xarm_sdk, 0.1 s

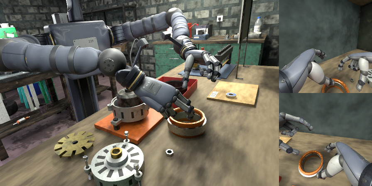R 694 1 104, -7 55 -83, 99 13 0, 83, tips 15 -3 125, 23 96 126, 6 96 125, -10 40 66, -21 39 60. L 703 94 167, 36 -63 -69, -90 -4 -43, 84, tips 15 3 124, 24 -96 125, 6 -96 125, -10 -40 66, -22 -39 60. Camera 1002 -344 345, -75 55 -37, 62 78 -9
right.set_servo_cartesian([694.1, 0.8, 104.2, 179.8, -33.8, 97.7])
right.set_gripper_position(738)
right.move_thumb(14.9, -2.6, 124.6)
right.move_index(23.3, 95.6, 125.6)
right.move_middle(6.4, 95.9, 125.3)
right.move_ring(-9.8, 39.9, 66.0)
right.move_little(-21.4, 38.8, 59.6)
left.set_servo_cartesian([703.4, 93.9, 167.0, -148.0, -35.4, -107.1])
left.set_gripper_position(745)
left.move_thumb(14.6, 3.1, 124.5)
left.move_index(23.7, -95.9, 125.2)
left.move_middle(6.3, -96.2, 125.3)
left.move_ring(-9.6, -40.1, 65.7)
left.move_little(-21.5, -39.0, 59.7)

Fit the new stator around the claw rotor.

right.set_servo_cartesian([694.3, 0.2, 104.3, 179.6, -33.7, 97.7])
right.set_gripper_position(737)
right.move_thumb(15.7, -2.7, 124.5)
right.move_index(23.3, 95.8, 125.5)
right.move_middle(6.3, 96.1, 125.3)
right.move_ring(-10.6, 40.0, 66.0)
right.move_little(-21.0, 38.8, 58.9)
left.set_servo_cartesian([699.5, 102.4, 156.4, -154.7, -37.8, -97.1])
left.set_gripper_position(746)
left.move_thumb(14.7, 3.2, 124.4)
left.move_index(23.3, -96.3, 124.9)
left.move_middle(6.3, -96.0, 124.9)
left.move_ring(-9.7, -40.1, 65.3)
left.move_little(-21.1, -39.1, 59.7)
